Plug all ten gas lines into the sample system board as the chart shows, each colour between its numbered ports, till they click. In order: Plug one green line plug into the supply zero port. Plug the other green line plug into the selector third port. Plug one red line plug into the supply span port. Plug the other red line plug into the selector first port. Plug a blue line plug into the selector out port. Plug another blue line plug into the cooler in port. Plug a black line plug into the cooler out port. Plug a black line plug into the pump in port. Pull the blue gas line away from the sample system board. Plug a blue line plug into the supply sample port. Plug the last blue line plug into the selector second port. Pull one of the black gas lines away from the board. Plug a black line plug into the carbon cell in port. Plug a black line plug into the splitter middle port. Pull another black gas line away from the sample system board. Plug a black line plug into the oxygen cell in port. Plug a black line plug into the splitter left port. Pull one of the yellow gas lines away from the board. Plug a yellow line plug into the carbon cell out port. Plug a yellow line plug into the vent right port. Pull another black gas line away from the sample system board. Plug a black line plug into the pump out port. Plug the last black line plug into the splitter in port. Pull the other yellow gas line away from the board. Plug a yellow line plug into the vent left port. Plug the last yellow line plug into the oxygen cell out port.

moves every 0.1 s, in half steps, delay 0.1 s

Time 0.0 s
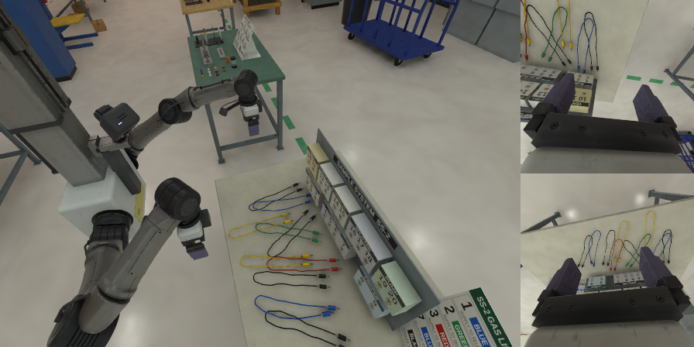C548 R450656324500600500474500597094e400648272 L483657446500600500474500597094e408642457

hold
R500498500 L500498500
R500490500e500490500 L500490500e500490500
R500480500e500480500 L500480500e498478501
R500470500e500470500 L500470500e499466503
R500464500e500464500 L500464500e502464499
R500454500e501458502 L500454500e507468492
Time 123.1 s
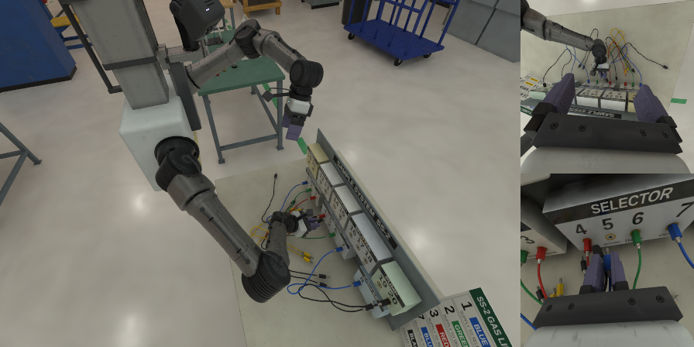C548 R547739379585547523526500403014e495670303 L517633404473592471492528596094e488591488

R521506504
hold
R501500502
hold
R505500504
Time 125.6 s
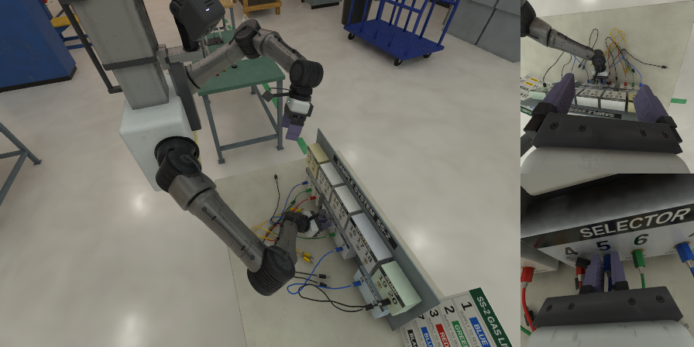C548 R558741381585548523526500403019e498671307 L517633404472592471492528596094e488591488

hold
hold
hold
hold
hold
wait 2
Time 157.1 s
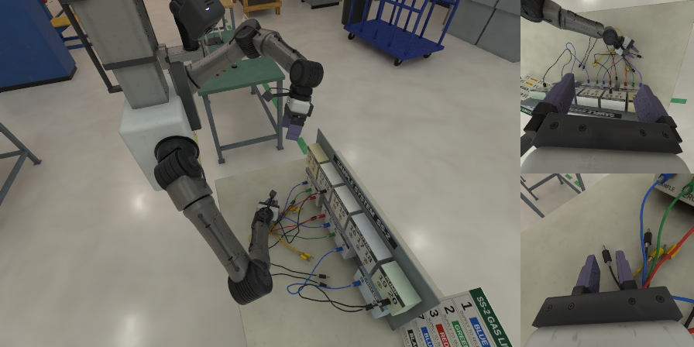C548 R501748416525547585596500472028e483687305 L517633403473592471492528596094e488590488

R503526510
R501520506
hold
hold
hold
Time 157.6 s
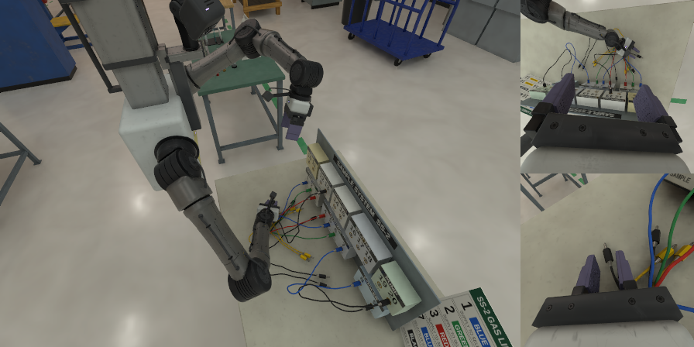C548 R501752418523547585597500474028e482690308 L517633403472592471492528596094e488590488

hold
hold
R502500508500494500500
R504500519500488500500
R508504530500484500500
R506508531500482500500
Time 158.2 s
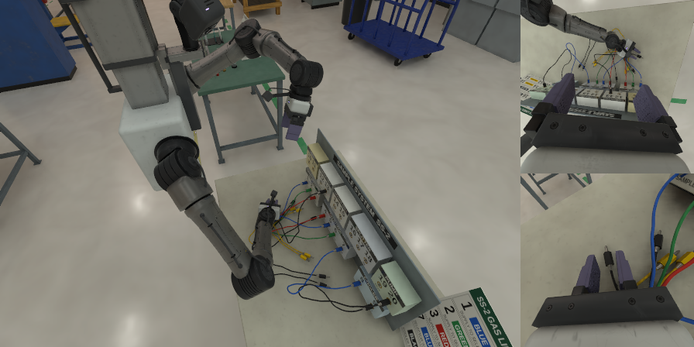C548 R501752420518547586598500480028e485689310 L517633403472592471492528596094e488590488

R505518520500486500500
R501524506500492500500
R497520499
R498510497500498500500
hold
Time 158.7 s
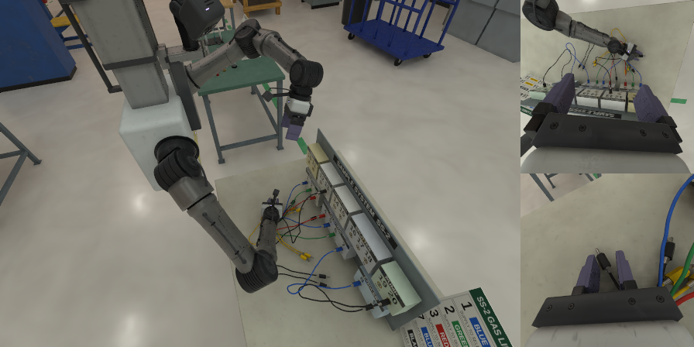C548 R502756424510547588599500488028e487692315 L517633403472592471492528596094e488590488

R499504498
hold
hold
hold
hold
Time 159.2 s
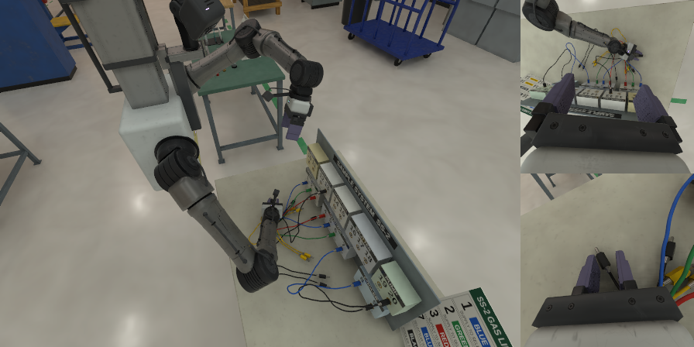C548 R502757424510547588599500489028e488691315 L517633404473592471492528596094e488590488

hold
hold
hold
R499502498501500502472
hold
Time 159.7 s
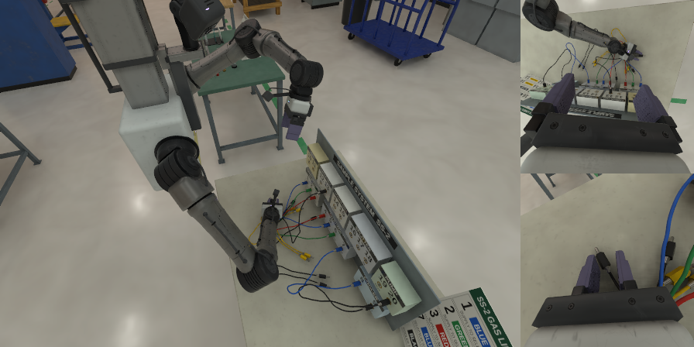C548 R502757424510547588599500489028e488691315 L517633404472592471492528596094e488590488

hold
hold
hold
hold
hold
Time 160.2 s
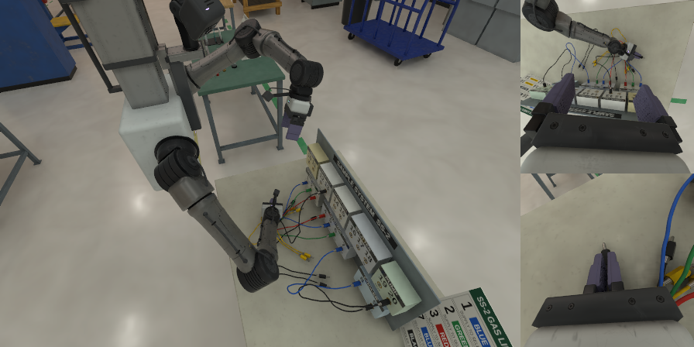C548 R502757424509547588599501489006e488691315 L517633404473592471492528596094e488590488

hold
R499496498
R498480497
R504458491502504499500
R515432478502514499500
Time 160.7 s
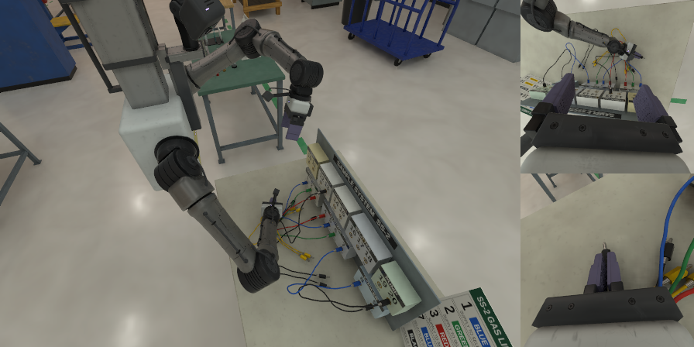C548 R502754423510547588599500489006e489690314 L516633404472592471492528596094e488590488

R525416463500522500500
R535414448500528500500
R543416439500530500500
R544418436500532500500
R547416437500532500500
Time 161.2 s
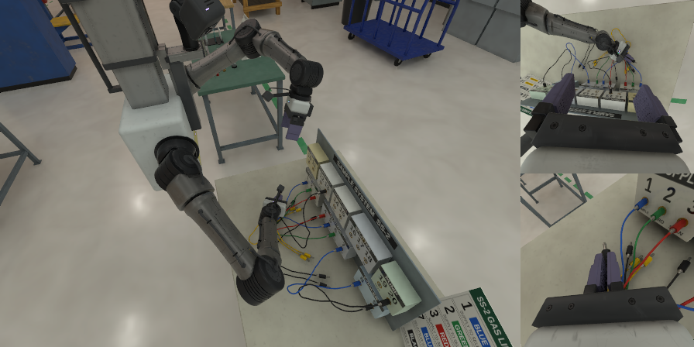C548 R510732411529547583594500467006e491674302 L516633404472592471492528596094e488590488

R547416437500532500500
R548418434500532500500
R547422432502532499500
R547430429502532499500
R553446424500532500500
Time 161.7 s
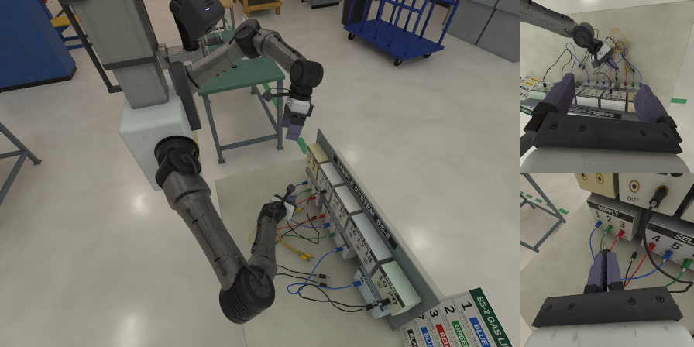C548 R522711393552547571580500441006e484656288 L517633403472592471492528596094e488590488

R557464417500532500500
R557482415500530500500
R556496413499530498500
R558502412499530498500
R556502413500528500500
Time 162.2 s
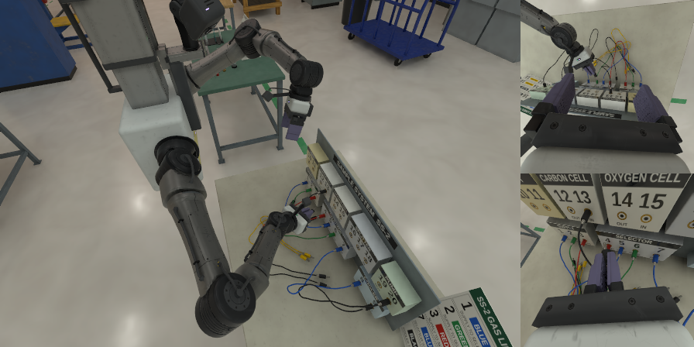C548 R536704370570547554561500421005e474645280 L517633403472592471492528596094e488590488

R556502413500528500500
R556500413500530500500
R556502413500530500500
R556502413500528500500
R555502418498526501500
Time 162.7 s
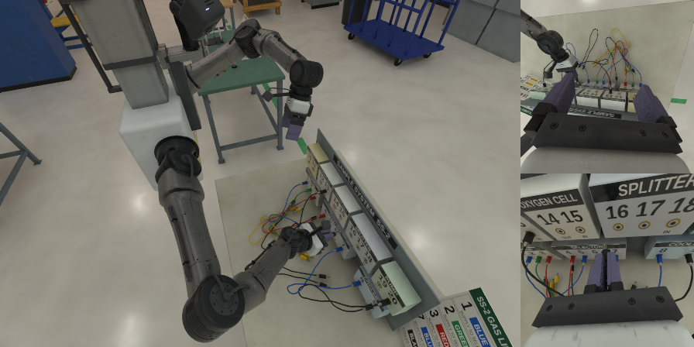C548 R551705347582547534538501407005e469640277 L517633404472592471492528596094e488590488

R550504437498522501500
R544508468499512498500
R533508493
R515506503
hold
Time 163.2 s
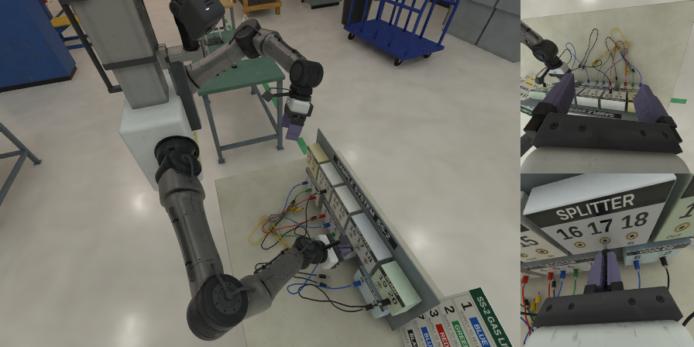C548 R562706336585547523526500403005e471641278 L517633404473592471492528596094e488590488

hold
R500500500
hold
hold
hold
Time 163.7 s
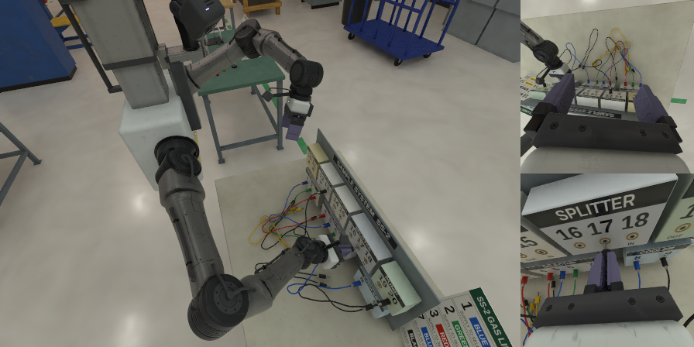C548 R562707336585547523526500404005e471642278 L517633403472592471492528596094e488590488

hold
R503498501498506505500
R504496502497510511500
R505498504497508511500
R506500503
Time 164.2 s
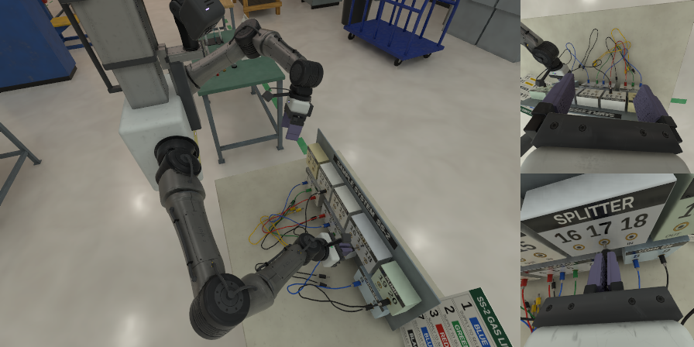C548 R563706336584551519522500402005e472642279 L517633404472592471492528596094e488590488

R508500502
R510500501
R511500503
R514498504
R514496504
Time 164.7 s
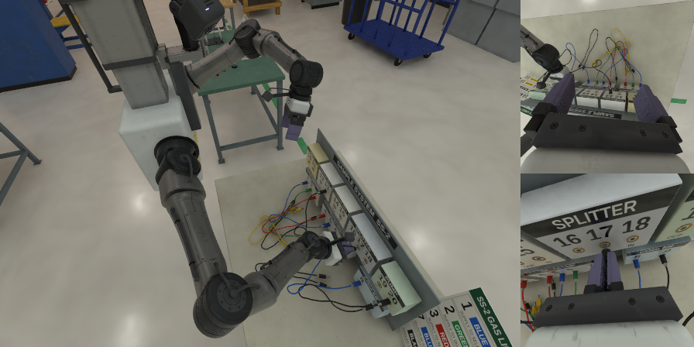C548 R564706337583553518521500402005e474643279 L516633403472592471492528596094e488590488

R512496505
hold
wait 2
R503498501
R500500500501498497522
hold
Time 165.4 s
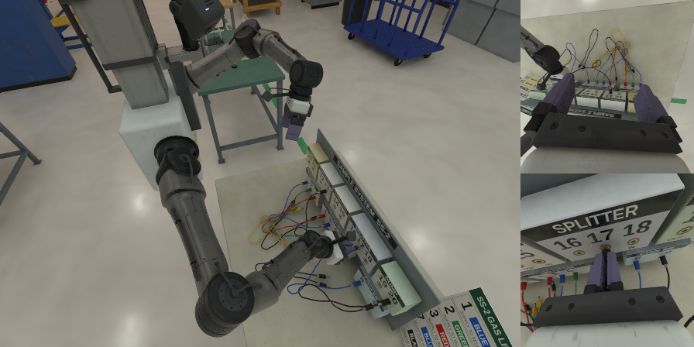C548 R565706337583553518521500402005e474643280 L516633403472592471492528596094e488590488

R500500500
hold
hold
hold
hold
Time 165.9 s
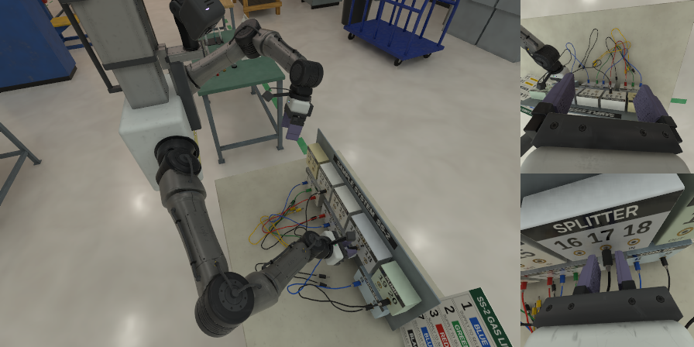C548 R565706337583552519522500402027e474643280 L517633404472592471492528596094e488590488

R508502502502496495500
R515502503503492489472
R511502503502492492500
R504500500
hold
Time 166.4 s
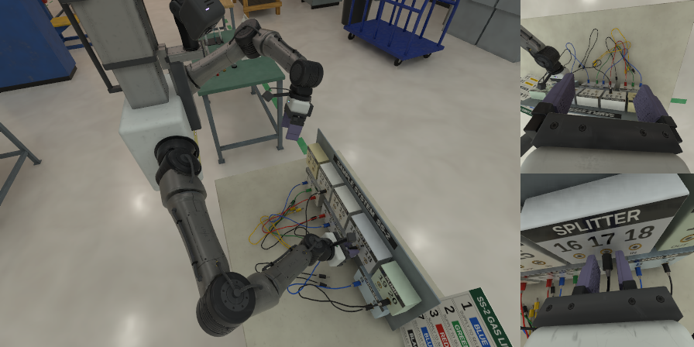C548 R567707338585548523526500403027e475644280 L517633404472592471492528596094e488590488

hold
hold
R503498501
R512496505
R523494508e517502509
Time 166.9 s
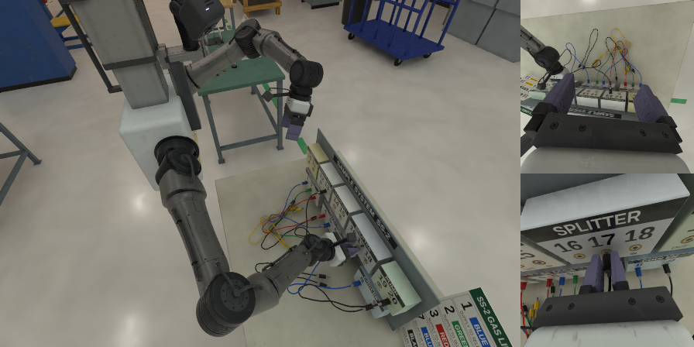C548 R567707338585548523526500404015e475644280 L516633403472592471492528596094e488590488

R528492509e519500510
R531492510
R531492510
R526492508
R519494505
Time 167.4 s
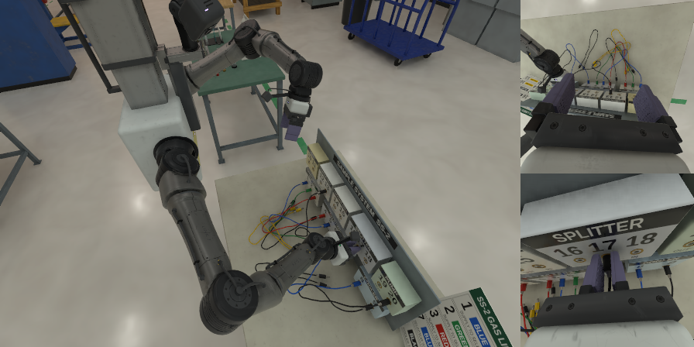C548 R569706338584550523526500403015e477644281 L516634403472591471492528596094e488591488

R513496502
R511496503
hold
hold
R507498501502500496510
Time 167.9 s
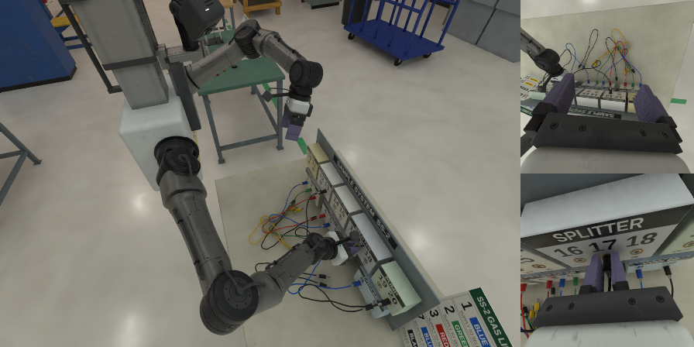C548 R569706338584549523526500404015e477644281 L516633403472592471492528596094e488591488

R503500501502500496507
R500500500
hold
hold
R498498501500500500503
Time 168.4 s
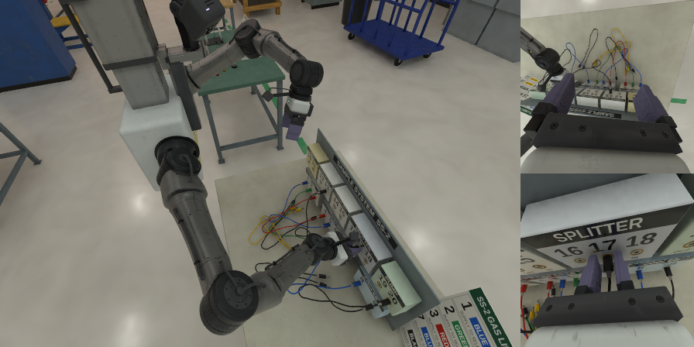C548 R569706338585547523526501404021e476644281 L517633404472592471492528596094e488591488

R492486498
R484474495
R467470494
R449474499
R424494504
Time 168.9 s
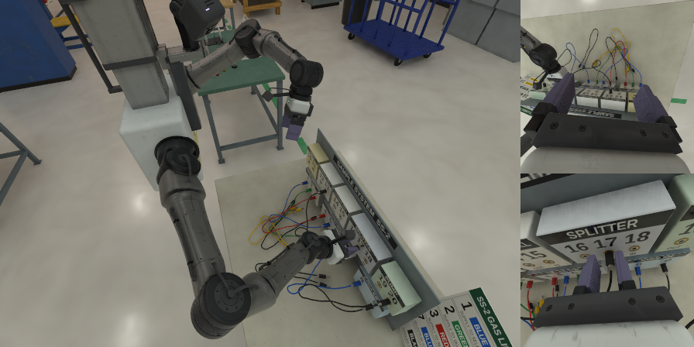C548 R564701337585547523526500403026e473641279 L517633403473592471492528596094e488591488

R406516509
R399536512
R400548511
R405556510
R407560511500500500500
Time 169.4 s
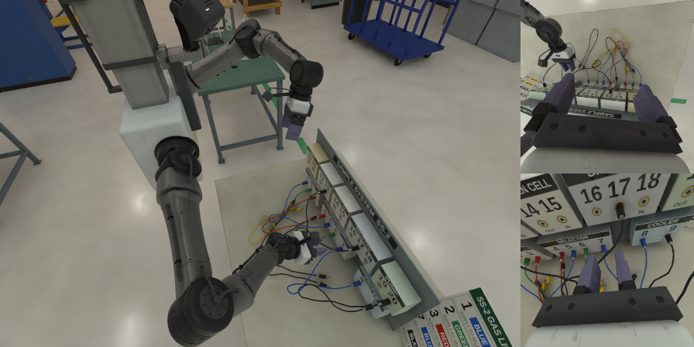C548 R539708340585547523526500403026e464637275 L517633403472592471492528596094e488591488

R407564511
R407564511
R407562511
R409562510
R408564508
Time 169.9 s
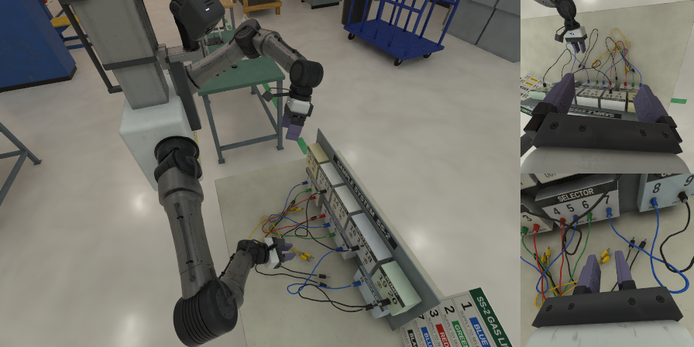C548 R515725344585547523526500403026e465644276 L517633403472592471492528596094e488591488

R408564508
R407562511e512564521
R410562512e512568525
R423564509
R438564508
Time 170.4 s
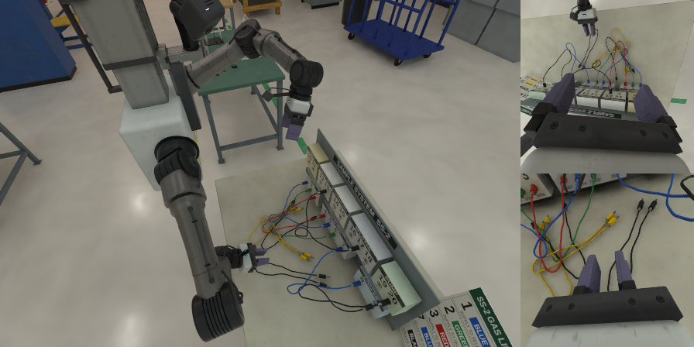C548 R490741347585547523526500403026e468659281 L517633403472592471492528596094e488590488

R467554507
R494540506
R505522502
R504508500
hold
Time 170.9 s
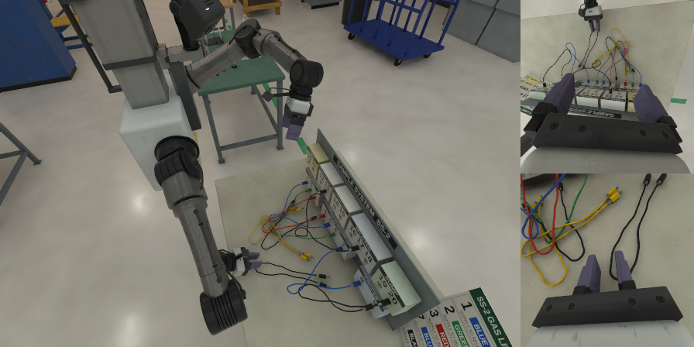C548 R485752348585547523526500403026e468671286 L517633404472592471492528596094e488590488

hold
R500500500
hold
R503504501
R508510502
R514518504
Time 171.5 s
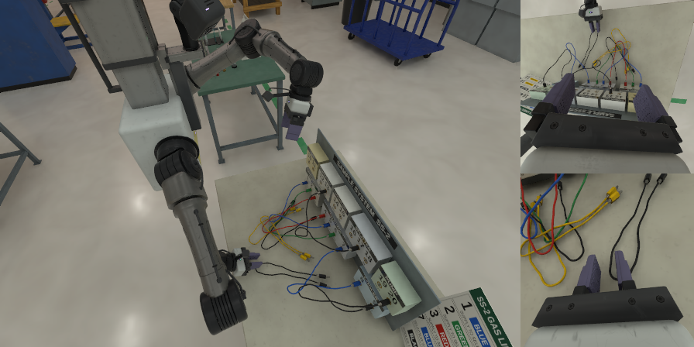C548 R485753348585547523526500403026e468671286 L517633403472592471492528596094e488590488

R516522505
R514518504
R507512501
hold
R500502500
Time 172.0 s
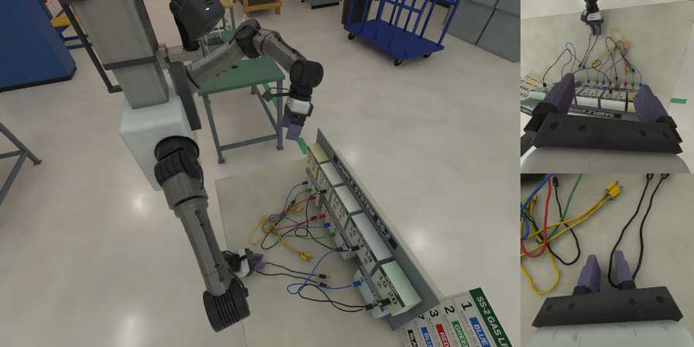C548 R489757349585547523526500403026e470674288 L517633404472592471492528596094e488590488

R500500500500500500497
R500500500500500500496
hold
hold
R500500500500500500497
hold
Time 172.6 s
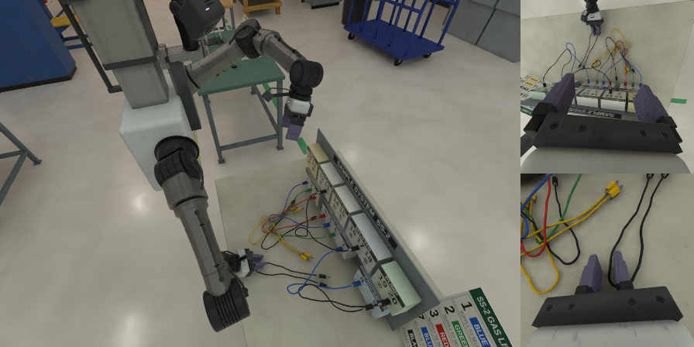C548 R488757349585547523526500403019e470674288 L517633403472592471492528596094e488590488

R500500500500500500497
hold
R500500500500500500497
hold
R500500500500500500497
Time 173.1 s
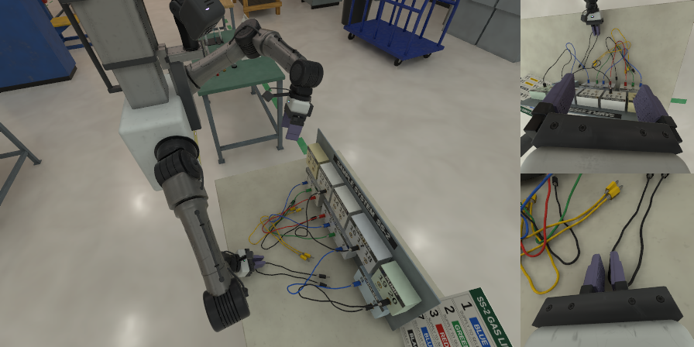C548 R488757349585547523526500403013e470674288 L517633403472592471492528596094e488590488

hold
R500500500500500500497
hold
R500500500500500500497
hold
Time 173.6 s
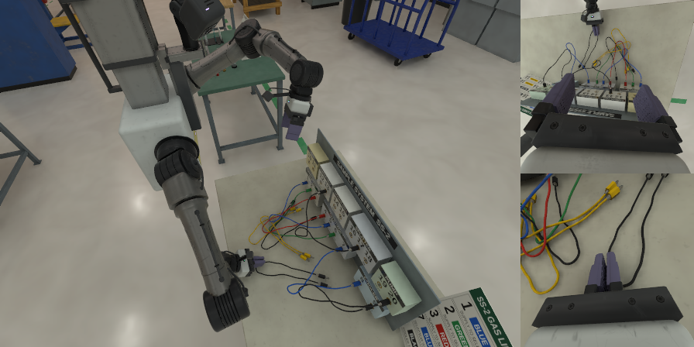C548 R488757349585547523526500403003e470674288 L517633403472592471492528596094e488590488

R498498501
R490492503
R475484505
R447484505500500500508
R422488501
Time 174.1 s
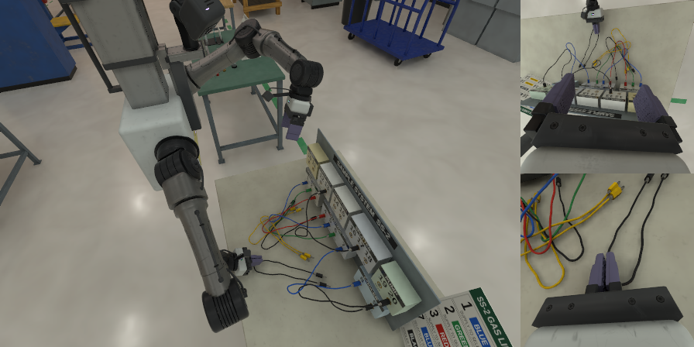C548 R485755350585547523526500403003e469674288 L517633403473592471492528596094e488590488

R410496487e479518500
R415502472
R439502470
R462502478500500500522
R484502488
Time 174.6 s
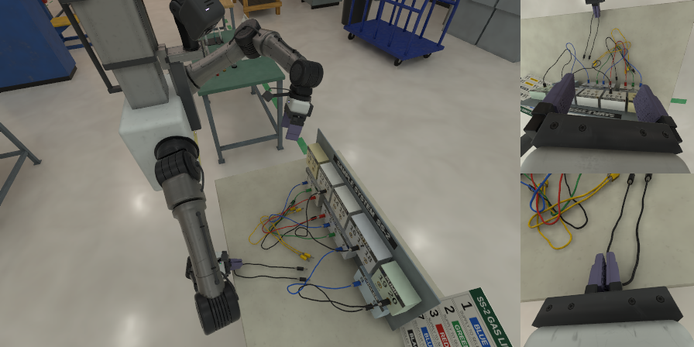C548 R465754345585547523526500403008e463677287 L516633403472592471492528596094e488591488

hold
hold
hold
hold
R500484500
R504466500
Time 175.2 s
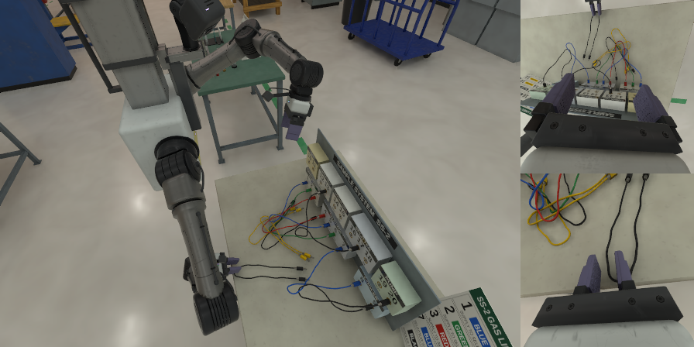C548 R464754344585547523526500403025e462677287 L517633404472592471492528596094e488590488

R525460500500506500503
R550464499499512498500
R582478499499516498500
R605494498500520500500
R616502498500522500500e533486506
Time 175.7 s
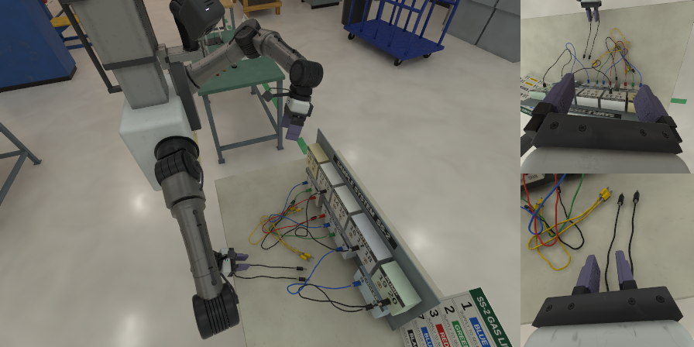C548 R477746344587547515517500401028e464670284 L516633403472592471492528596094e488590488

R616504498500524500500e534492511
R616502498500524500500e533496513
R614504498500522500500
R607506499500520500500
R596512498500518500500
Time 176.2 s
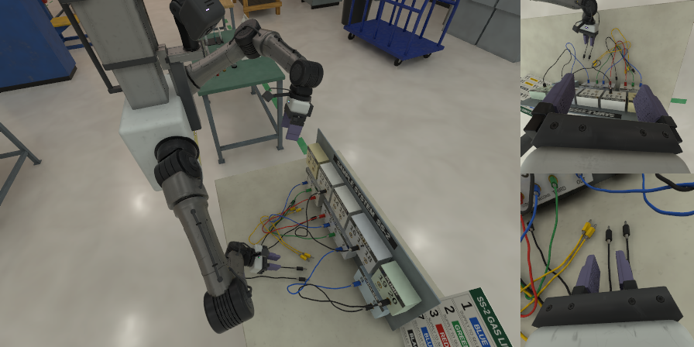C548 R508747343588547497496500400028e472668286 L517633403472592471492528596094e488591488

R565522497500512500500
R534528499
R511522499
hold
hold
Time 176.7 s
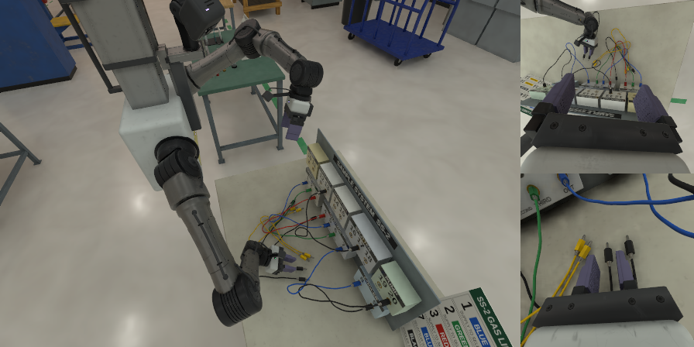C548 R520752342588547490489500401028e477671290 L517633404472592471492528596094e488591488

hold
R509506500
R520514498
R529518498
R529518498
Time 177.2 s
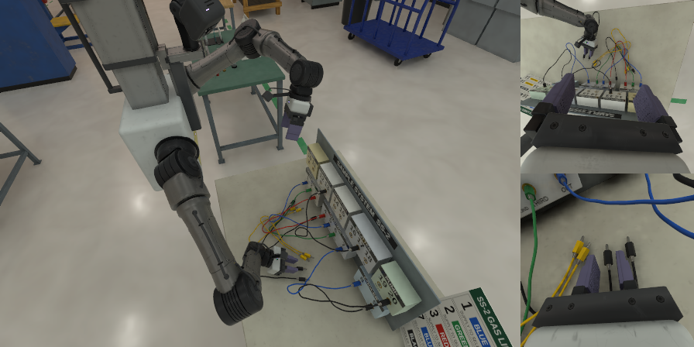C548 R523754342588547491489500401028e477672291 L517633403472592471492528596094e488591488

R517514497
R504508500
hold
R500502500
R502500499500500500471
R500500500
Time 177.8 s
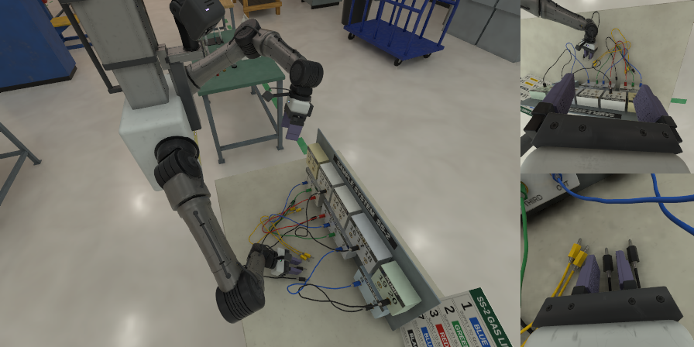C548 R526757341588547491489500401028e478674292 L517633403472592471492528596094e488591488

hold
hold
hold
hold
R500498500
R497484502
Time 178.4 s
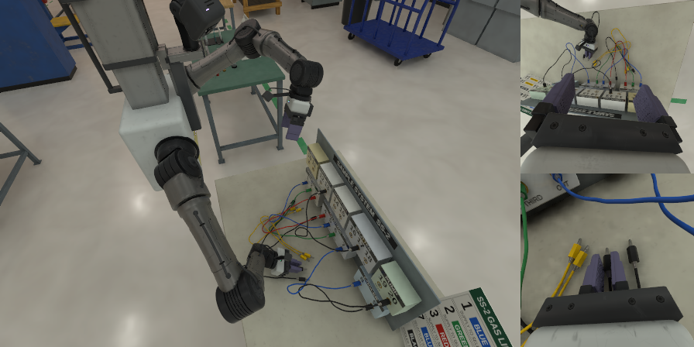C548 R526757341588547491489500401015e478674292 L517633403472592471492528596094e488591488

R494464506
R492436518500494500500e502464483
R492412534500490500500
R492400546500488500500
R490400552500488500500
